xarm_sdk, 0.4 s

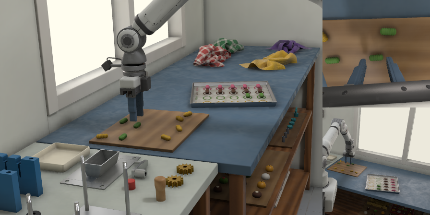R 698 -176 48, 0 0 -100, -33 -95 0, 41. Base. Camera 609 1238 490, 1 -96 -29, -100 0 -5
arm.set_servo_cartesian([697.5, -176.3, 47.9, -179.9, 0.1, -19.0])
arm.set_gripper_position(316)
base.move(0.0, 0.0, 0.0)

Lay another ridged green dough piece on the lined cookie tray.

arm.set_servo_cartesian([697.3, -176.3, 24.8, -179.9, 0.2, -20.1])
base.move(-0.1, 0.0, 0.0)
